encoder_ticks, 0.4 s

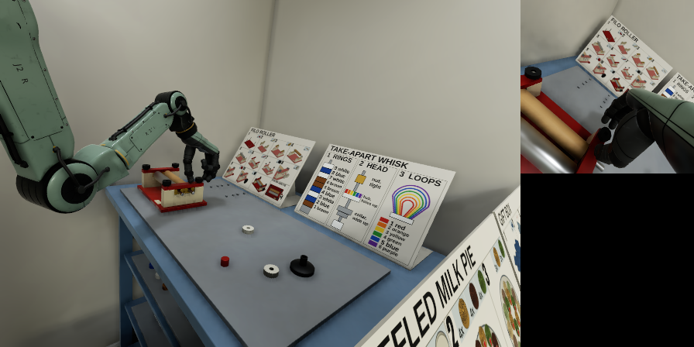R joints -26 10 114 -13 -90 18, 573 204 114, -1 0 -100, 100 5 -1, 42, tips 20 26 149, 31 87 150, 8 86 150, -13 48 79. Torso joints 741. Base. Camera 123 -541 370, 68 69 -25, 73 -68 13
1758,2166,3347,1897,1023,2257,42,20,26,149,31,87,150,8,86,150,-13,48,79,741,0,0,2048

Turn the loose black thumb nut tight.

1757,2166,3347,1896,1024,2258,31,20,32,149,31,80,150,8,79,150,-13,49,79,741,0,0,2048
